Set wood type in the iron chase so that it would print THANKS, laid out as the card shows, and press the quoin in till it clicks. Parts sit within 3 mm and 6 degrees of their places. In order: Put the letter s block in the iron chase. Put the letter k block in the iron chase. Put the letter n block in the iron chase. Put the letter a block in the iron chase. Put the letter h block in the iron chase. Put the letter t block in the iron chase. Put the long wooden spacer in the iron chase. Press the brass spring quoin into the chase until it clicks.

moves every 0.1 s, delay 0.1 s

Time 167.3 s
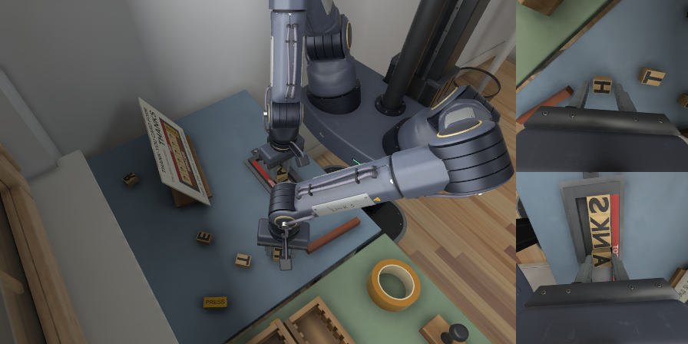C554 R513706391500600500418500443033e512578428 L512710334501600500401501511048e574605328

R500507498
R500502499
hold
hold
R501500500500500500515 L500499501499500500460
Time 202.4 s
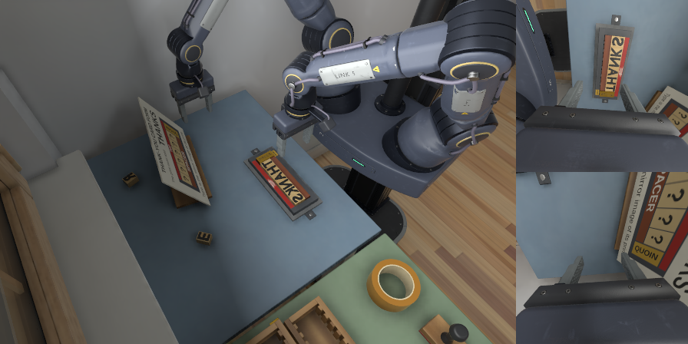C554 R453693434500600500417500444070e497577467 L520680394500600500418500443070e575578358

done
